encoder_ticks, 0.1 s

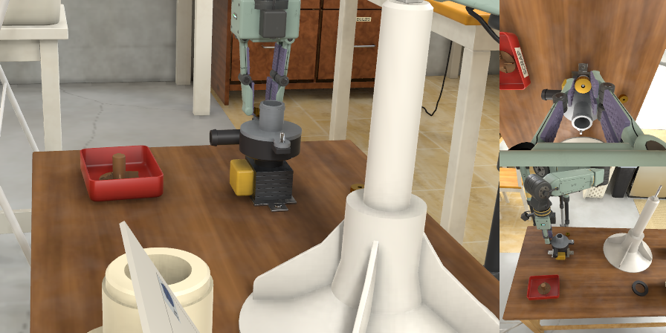R joints -48 100 78 107 77 99 39, 688 -55 777, 0 1 -100, -98 18 0, 24. Torso joints 474. Camera 1212 951 1106, -42 -83 -35, -90 44 4
1504,3182,2931,3271,2927,3174,2490,24,474

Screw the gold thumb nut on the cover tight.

1502,3188,2936,3269,2918,3166,2851,15,475
